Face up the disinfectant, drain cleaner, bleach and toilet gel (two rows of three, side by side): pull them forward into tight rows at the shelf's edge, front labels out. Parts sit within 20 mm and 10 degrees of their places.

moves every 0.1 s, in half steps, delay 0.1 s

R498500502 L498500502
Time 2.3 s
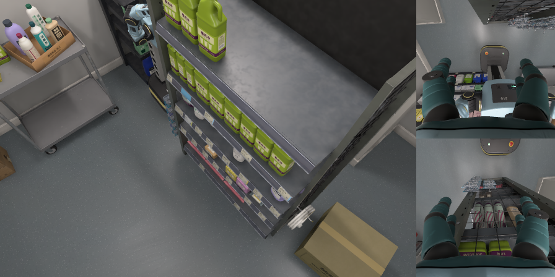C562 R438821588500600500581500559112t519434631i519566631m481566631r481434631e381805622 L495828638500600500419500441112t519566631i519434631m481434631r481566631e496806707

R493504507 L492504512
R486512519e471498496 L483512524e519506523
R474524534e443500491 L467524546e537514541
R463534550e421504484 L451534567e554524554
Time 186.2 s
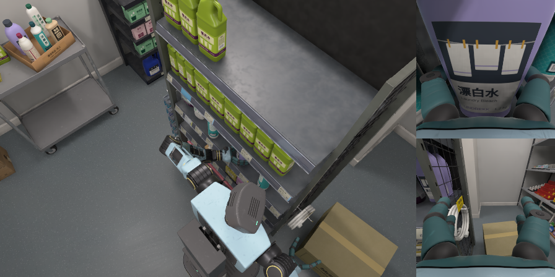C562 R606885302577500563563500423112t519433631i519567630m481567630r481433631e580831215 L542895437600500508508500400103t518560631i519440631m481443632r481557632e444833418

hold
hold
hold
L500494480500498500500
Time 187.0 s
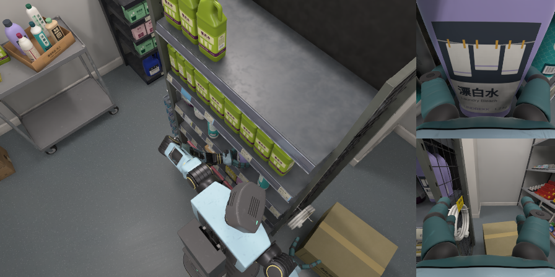C562 R606885302577500563563500423112t519433631i519567630m481567630r481433631e580831215 L542894431599500511511500401103t518560631i519440631m481443632r481557632e443833417

L509490363500480502500e483528469
L510490353500478502500e485544456
L514492350500478502500e485560440
L520492349500478500500e491576424
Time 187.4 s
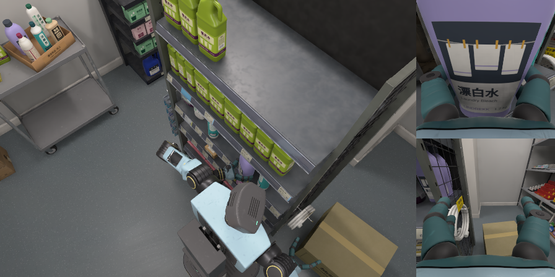C562 R606885301577500563563500423112t519433631i519567630m481567630r481433631e580831215 L544894410597500523523500403103t518560631i519440631m481443632r481557632e440837412

L528494351500478500500e497586407
L544492356498478500500e510594392
L560492365498478500500
L584494381498478500500
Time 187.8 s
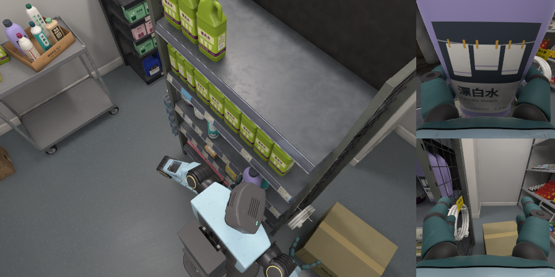C562 R606885301577500563563500423112t519433631i519567630m481567630r481433631e580831215 L549894387593500536536500407103t518560631i519440631m481443632r481557632e439851398

L604494401500478500500
L623494432500478500500
L635494464498480500500
L637494502498482500500
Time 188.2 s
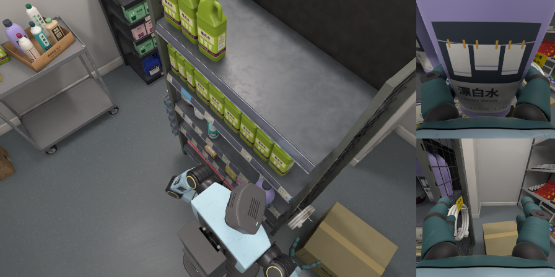C562 R606885301577500563563500423112t519433631i519567630m481567630r481433631e580831215 L565894373587499549549500413103t518560631i519440631m481443632r481557632e449866377

L636494533498482500500e619540455
L626494556498484502500
L616494566498486502500
L599494563498488500500
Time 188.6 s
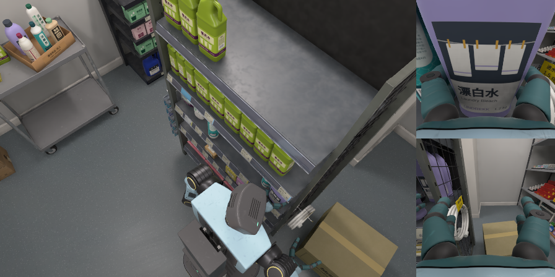C562 R606885301577500563563500423112t519433631i519567630m481567630r481433631e580831215 L586894378581499558558500419103t518560631i519441631m481443632r481557632e468874367

L581494555498490500500
L560494543498492500500
L543494532
L526500519
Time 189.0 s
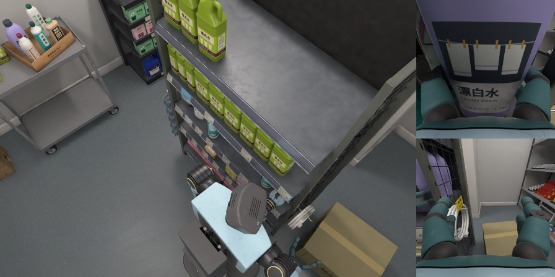C562 R606885301577500563563500423112t519433631i519567630m481567630r481433631e580831215 L600894386577500563563500423103t518560631i519441631m481443632r481557632e483875366

L513510512t500479503i500532503m500530502r500470502
L503510505t500493502i500511503m500510502r500490502
Lt500501500i500499500m500499500r500501500
Lt500503500i500497500m500497500r500503500
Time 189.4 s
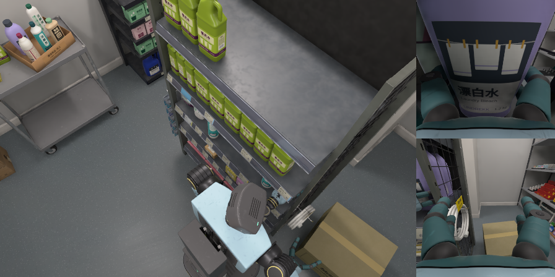C562 R606885301577500563563500423112t519433631i519567630m481567630r481433631e580831215 L602895388577500563563500423105t518561631i519439631m481442632r481558632e487875366

Lt500504500i500496500m500496500r500504500
Lt500506499i500494499m500492499r500508499
Lt501506499i500494499m500492498r500509498
Lr500506498
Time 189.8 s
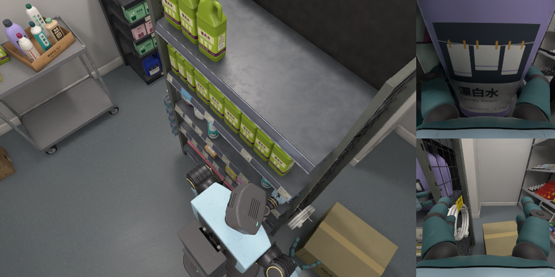C562 R606885301577500563563500423112t519433631i519567630m481567630r481433631e580831215 L602895388577500563563500423112t518567630i519433630m481435631r481565631e487875366

Lt501500500i500499500m500498499r500502499
Li500502500
Lt500498500
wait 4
L484498491
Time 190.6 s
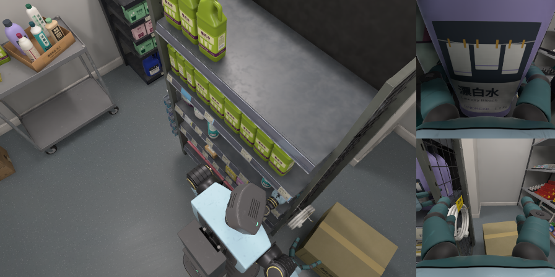C562 R606885301577500563563500423112t519433631i519567630m481567630r481433631e580831215 L602895388577500563563500423112t519568630i519432630m481432630r481568630e487875366

L465498481500502500500
L441500463500506500500
L424498446500508500500e429498500
L411500424500510498500
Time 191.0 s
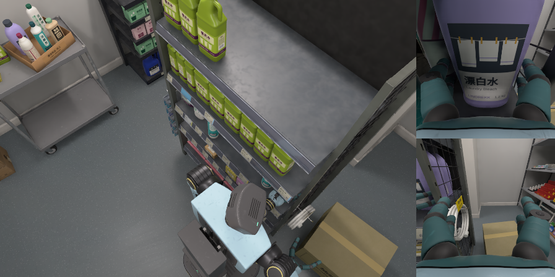C562 R606885301577500563563500423112t519433631i519567630m481567630r481433631e580831215 L597895384579501562562500421112t519568630i519432630m481432630r481568630e483875365

L402500410500514498500
L390500412500518498500
L378498431500520498500t500501500i500499500
L368494472502522498500
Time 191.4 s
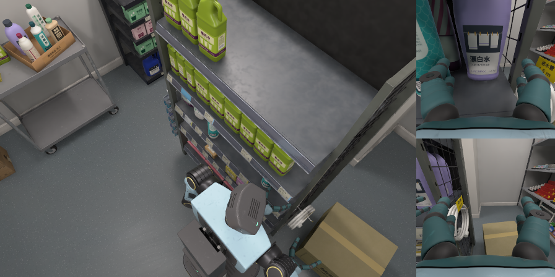C562 R606885301577500563563500423112t519433631i519567630m481567630r481433631e580831215 L581895371583501555555500417112t519568630i519432630m481432630r481568630e469874365

L366488515502526498500t500501500m500499500r500501500
L380482564502528498500i500499500e392428629
L402476598500532498500i500499499m500499499r500501499e413410651
L427472623500534500500e437396660
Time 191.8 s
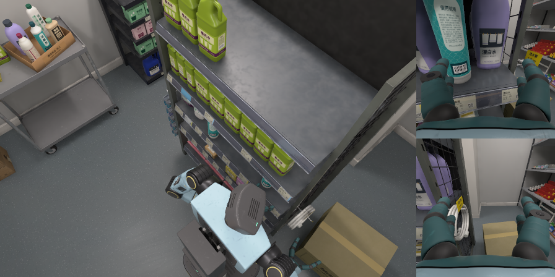C562 R605885301577500563563500423112t519433631i519567630m481567630r481433631e580831215 L561894373590500543543500410112t519569630i519431630m481431630r481569630e449866377

L447470638500534500500t500501499m500499499r500501499e459384656
L459474645502534500500
L463478648502532498500
L465486648502532498500
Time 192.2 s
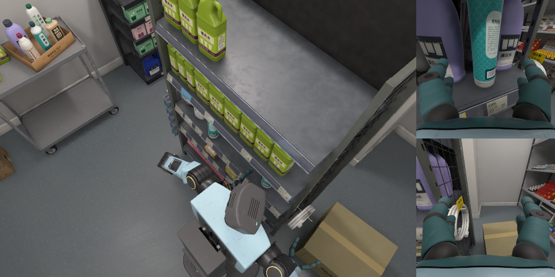C562 R606885301577500563563500423112t519433631i519567630m481567630r481433631e580831215 L552890394597501524524500403112t519570629i519430629m481430629r481570629e441849402

L467490648500530500500
L471496637500528500500
L474498622500524500500
L479500598500518500500
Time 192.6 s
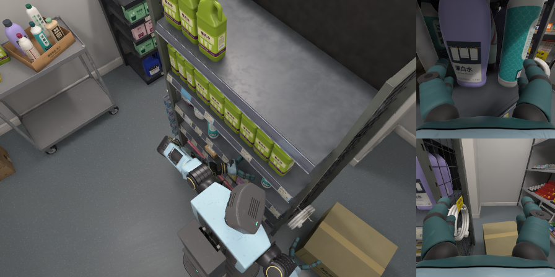C562 R606885301577500563563500423112t519433631i519567630m481567630r481433631e580831215 L547888417600500507507500400112t519570629i519430629m481430629r481570629e442832416

L485498575500514500500
L491498545
hold
hold
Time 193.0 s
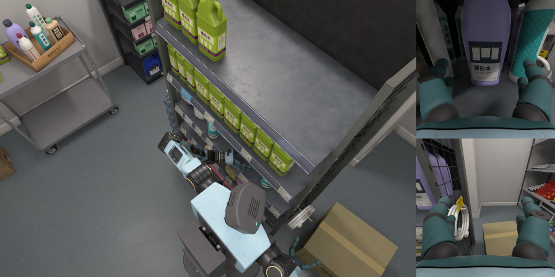C562 R606885301577500563563500423112t519433631i519567630m481567630r481433631e580831215 L545888428600500499499500400112t519570629i519430629m481430629r481570629e443828419

hold
hold
L514500499
L530502498
L553510497
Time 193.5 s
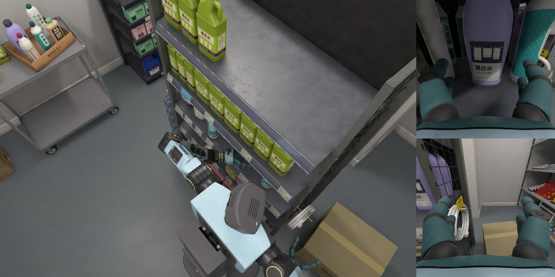C562 R606885301577500563563500423112t519433631i519567630m481567630r481433631e580831215 L546888429600500499499500400112t519570629i519430629m481430629r481570629e443829419

L569522498
L581534498
L587540496
L583532497500500502500
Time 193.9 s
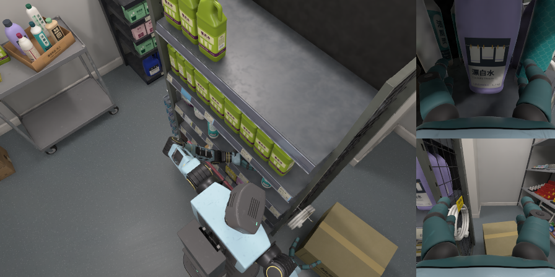C562 R606885301577500563563500423112t519433631i519567630m481567630r481433631e580831215 L557892428600499499499500400112t519570629i519430629m481430629r481570629e448837418

L575520497
L561508498
L546502497
L530500498
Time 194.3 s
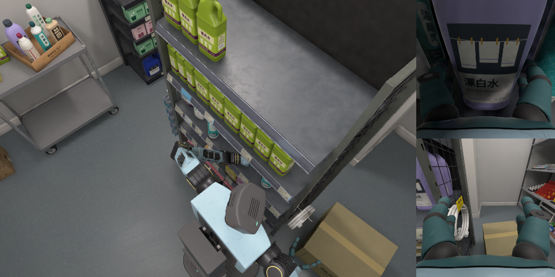C562 R606885301577500563563500423112t519433631i519567630m481567630r481433631e580831215 L569895428600500499499500400112t519570629i519430629m481430629r481570629e456846417

hold
hold
Lt500496502i500504502m500505502r500496502
Lt500490502i500510502m500511502r500489502
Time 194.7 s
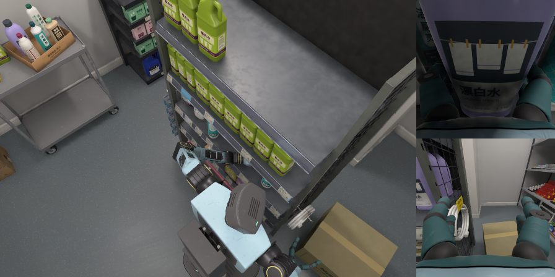C562 R606885301577500563563500423112t519433631i519567630m481567630r481433631e580831215 L571895428600500499499500400112t519570629i519430629m481430629r481570629e458848416

Lt500490502i500510502
Lt500504499i500513501m500513501r500487501
Lt500494502i500507502m500507502r500493502
Lt500482504i500521504m500519504r500480504
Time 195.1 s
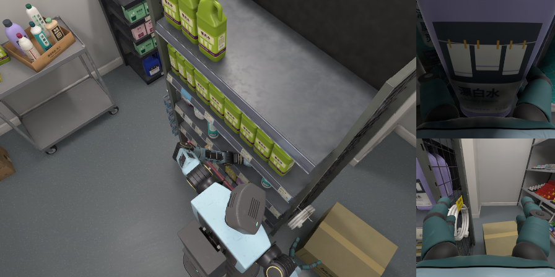C562 R606885301577500563563500423112t519433631i519567630m481567630r481433631e580831215 L572895428600500499499500400110t519567630i519440630m481442631r481560630e458848416

Lt500468505i500534504m500532503r500465504
Lt500469503i500540502m500538501r500459502
Li500541501m500539500
L498494502t500473503
L498488502
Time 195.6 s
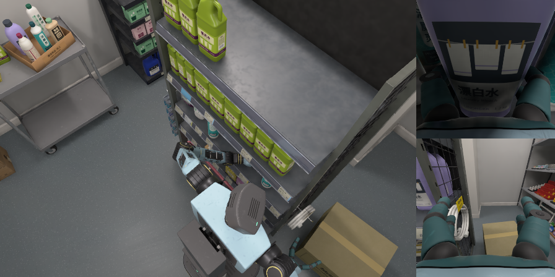C562 R606885301577500563563500423112t519433631i519567630m481567630r481433631e580831215 L571895428600500499499500400102t519560631i519441631m481443632r481557632e458848416

L498486502
hold
hold
hold
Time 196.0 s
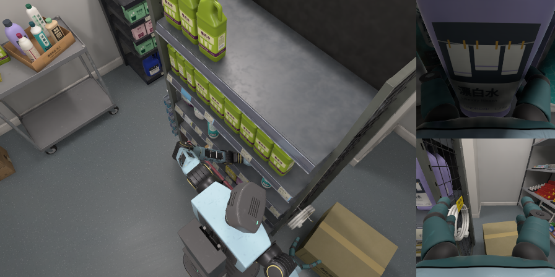C562 R606885302577500563563500423112t519433631i519567630m481567630r481433631e580831215 L571895428600500499499500400102t519559631i519441631m481443632r481557632e457847417

hold
hold
L484494491500498500500
L468494482500496500500
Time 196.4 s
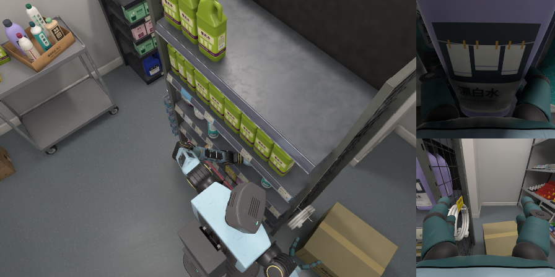C562 R606885301577500563563500423112t519433631i519567630m481567630r481433631e580831215 L571894428600500499499500400102t519559631i519441631m481443632r481557632e457847417

L441494469500490500500
L422490459500486500500
L404490440500482500500
L396490423500478500500
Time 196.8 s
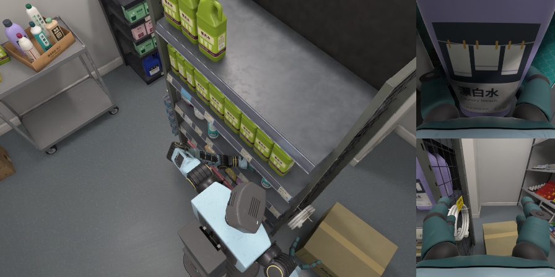C562 R606885301577500563563500423112t519433631i519567630m481567630r481433631e580831215 L562894424600500505505500400102t519559631i519441631m481443632r481557632e451845415

L404492403500476500500e437476464
L421494386502472500500e448494454
L451494369502470500500
L477494360500470500500
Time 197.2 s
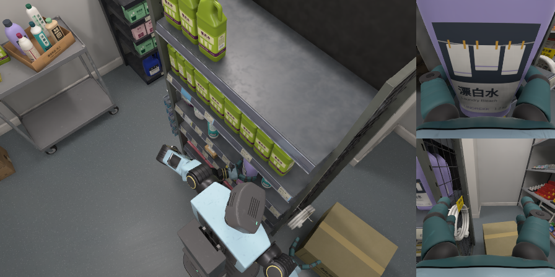C562 R606885301577500563563500423112t519433631i519567630m481567630r481433631e580831215 L547893409598500518518500402102t519559631i519441631m481443632r481557632e440840409

L507494358500470500500
L530494359500470500500
L556494368500468500500
L577494380498470500500
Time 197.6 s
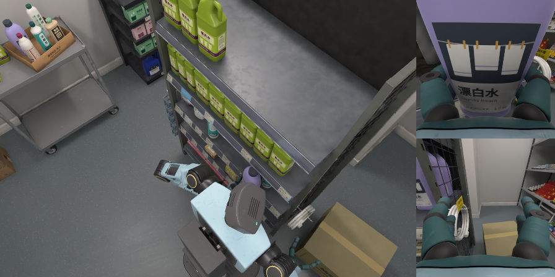C562 R606885301577500563563500423112t519433631i519567630m481567630r481433631e580831215 L548894388593500536536500407102t519559631i519441631m481443632r481557632e436851393

L600494402498470500500
L617494425498472500500
L627494453498474500500i500542501r500462501
L627494480498478500500
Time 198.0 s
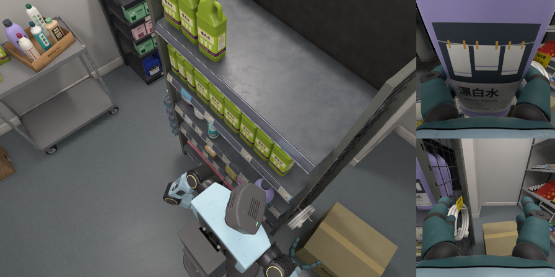C562 R606885301577500563563500423112t519433631i519567630m481567630r481433631e580831215 L564894373585499552552501415102t519559631i519441631m481443632r481557632e446865368

L610492500498482500500r500461500
L592492512498486500500
L569492516498490500500
L550494516498494500500
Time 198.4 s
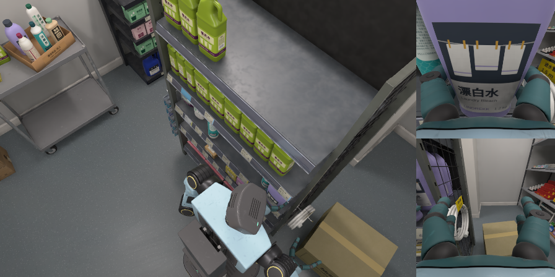C562 R606885301577500563563500423112t519433631i519567630m481567630r481433631e580831215 L581894373579499561561501421102t519559631i519441631m481443632r481557632e464872356

L531502510
L515510503t500480503i500531503m500530502r500470502
L504510501t500493502i500510503m500510502r500490502
Lt500501500i500499500m500499500r500501500
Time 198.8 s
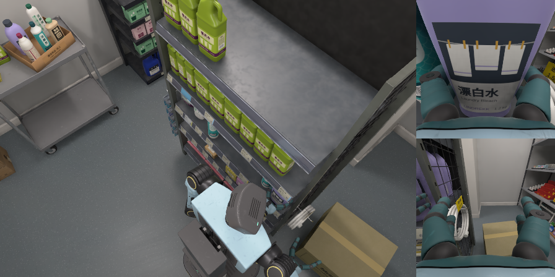C562 R606885301577500563563500423112t519433631i519567630m481567630r481433631e580831215 L587895375578500563563500422103t518560631i519440631m481443632r481557632e471873354

Lt500503500i500497500m500497500r500503500
Lt500505500i500496500m500496500r500505500
Lt500508498i500493498m500491498r500510498
Lt500508498i500493498m500490498r500510498
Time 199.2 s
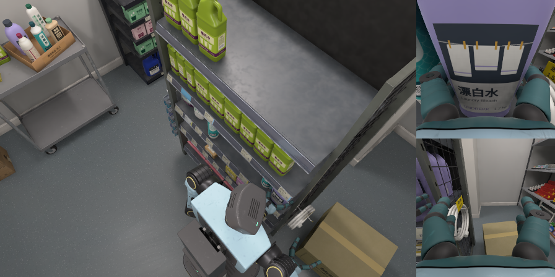C562 R606885301577500563563500423112t519433631i519567630m481567630r481433631e580831215 L587895375578500563563500422112t518565631i519435630m481438631r481562631e472873355

L498502500t500504498m500493498r500506498
Lt500501500i500499500m500498499
Lt500498501
hold
Lt500499500
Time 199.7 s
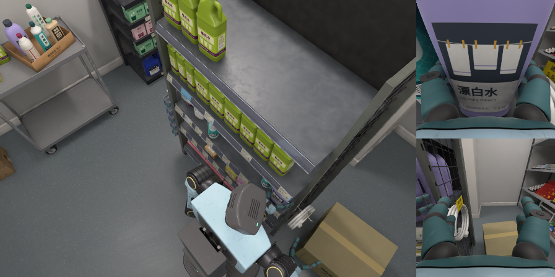C562 R606885301577500563563500423112t519433631i519567630m481567630r481433631e580831215 L587895375578500563563500422112t518570629i519431630m481431629r481569629e472873354

hold
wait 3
L486500491
L471500479500504500500e475496507
L448500466500508500500
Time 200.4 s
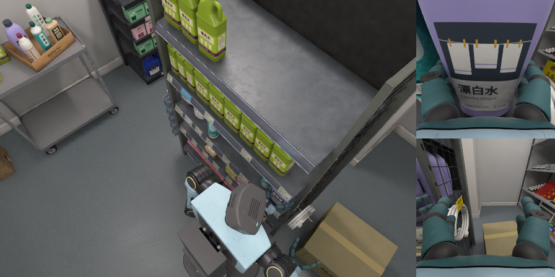C562 R606885301577500563563500423112t519433631i519567630m481567630r481433631e580831215 L586895374578500563563500422112t518569629i519431630m481431629r481569629e471873354

L427498462500512500500
L403494473500518498500
L384488493500524498500t500495502i500506502m500505502r500495502
L378478523500530498500t500491502m500509502r500490502
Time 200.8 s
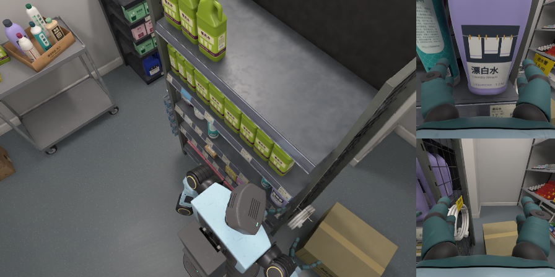C562 R606885301577500563563500423112t519433631i519567630m481567630r481433631e580831215 L574895369582501557557500418112t518569629i519431630m481431629r481569629e461871357

L380466551500532498500t500490501i500511501m500510501r500489501
L388462570500532498500t500487500i500513500m500513500r500487500
L396464579502532498500t500488500i500511500m500512500r500488500
L408474578502530498500t500495500i500510500m500505500r500495500
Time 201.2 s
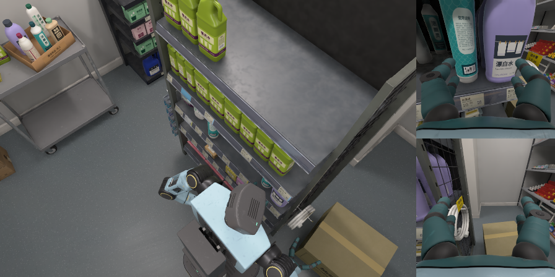C562 R605885301577500563563500423112t519433631i519567630m481567630r481433631e580831215 L555890376591501541541499409095t518555631i519443631m481444631r481556631e441861374

L421486573502526498500t500496500i500504500m500505500r500495500
L437492562502520500500i500501500m500502500r500498500
L453496549502516500500t500493501i500507501m500511501r500490501
L470498531t500499500i500501500m500501500r500499500
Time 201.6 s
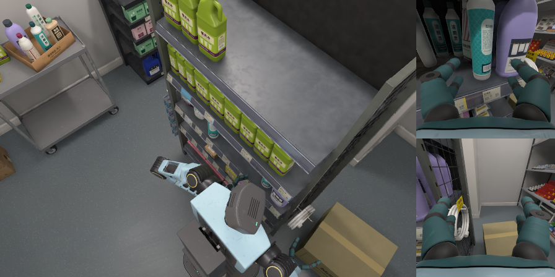C562 R605885301577500563563500423112t519433631i519567630m481567630r481433631e580831215 L543888386596501527527500404084t518550631i519449631m481449631r481550631e433845395

Li500501500m500501500r500499500
Lr500502500
Lm500499500
Lm500499500r500501500
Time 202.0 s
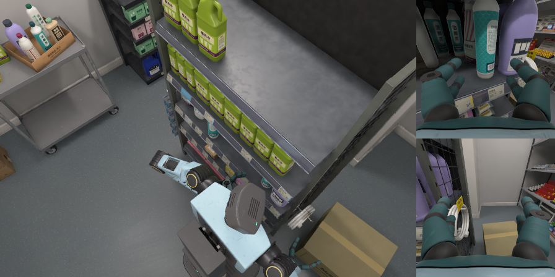C562 R606885301577500563563500423112t519433631i519567630m481567630r481433631e580831215 L540888389597500525525500403082t518549631i519451632m481452631r481549631e432840400

hold
L501500506500504500500
L505500513500512500500
L509500525500522498500
L513500534500532498500
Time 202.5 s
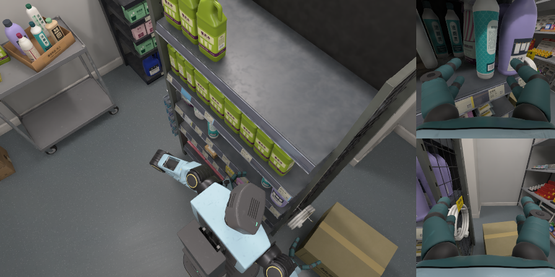C562 R605885301577500563563500423112t519433631i519567630m481567630r481433631e580831215 L540888390598500521521500402082t518549631i519451632m481451631r481549631e433839402

L515500544500540500500
L516500550500546500500
L517500554500548500500
L517500554500548500500
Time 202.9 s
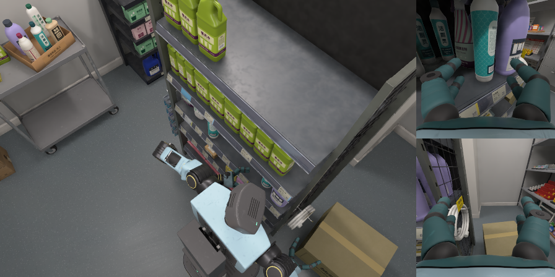C562 R605885301577500563563500423112t519433631i519567630m481567630r481433631e580831215 L543888396600499499499500400082t518549631i519451631m481451631r481549631e437834410

L517500552500546502500
L516500546500540502500
L514500538500534502500
L512500530500528502500
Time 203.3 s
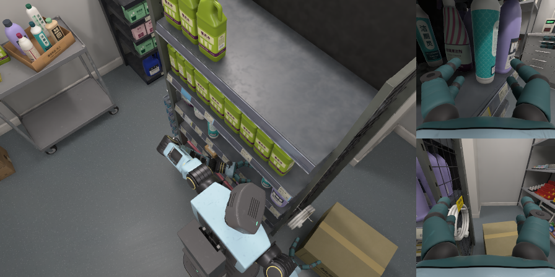C562 R606885301577500563563500423112t519433631i519567630m481567630r481433631e580831215 L546888404597499475475500403082t518549631i519451631m481451631r481549631e442831417

L508500519500520502500
L504500511
hold
hold
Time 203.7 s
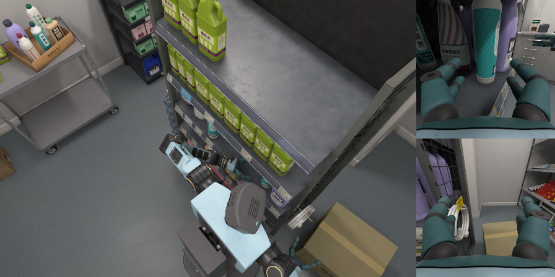C562 R606885301577500563563500423112t519433631i519567630m481567630r481433631e580831215 L547888407593500464464500407082t518549631i519451631m481451631r481549631e444832418

hold
hold
L511500494
L526500488
L547498480
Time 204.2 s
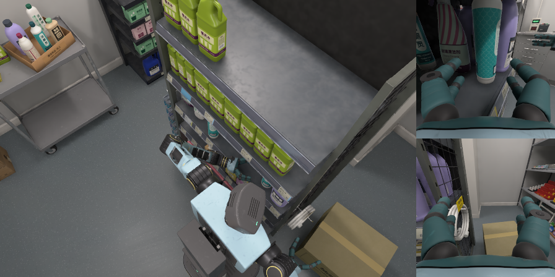C562 R606885301577500563563500423112t519433631i519567630m481567630r481433631e580831215 L548888407593500464464500407082t518549631i519451631m481451631r481549631e445832419

L564498474
L579498469
L585498466
L579498467
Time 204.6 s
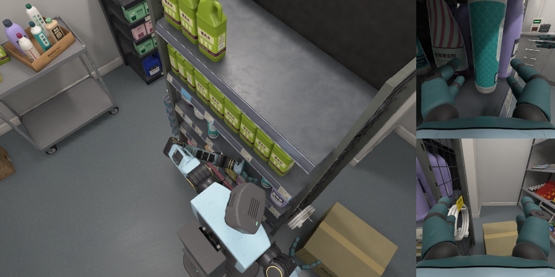C562 R606885301577500563563500423112t519433631i519567630m481567630r481433631e580831215 L558888403593500464464500407082t518549631i519451631m481451631r481549631e448838418

L568498472
L555500478
L541500483
L526498488
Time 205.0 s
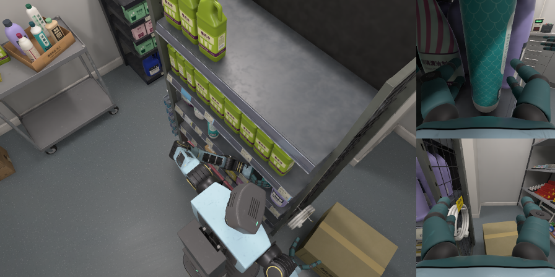C562 R606885301577500563563500423112t519433631i519567630m481567630r481433631e580831215 L569888398593500464464500407082t518549631i519451631m481451631r481549631e454845417

hold
L504498497
Lt500494500i500505500m500506500r500495500
Lt500488500i500511500m500512500r500489500
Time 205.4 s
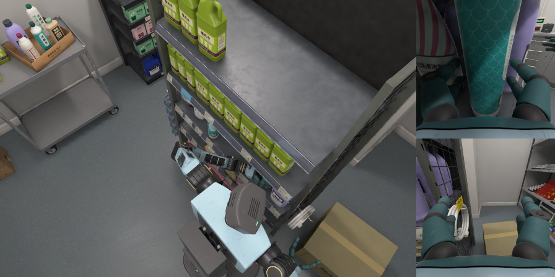C562 R606885301577500563563500423112t519433631i519567630m481567630r481433631e580831215 L572888397593500464464500407082t518549631i519451631m481451631r481549631e456846416

Lt500488500r500489500
Lt500488500i500511500m500511500r500489500
Lt500499500i500511500m500510500r500489500
Lt500495499i500506499m500507499r500494499
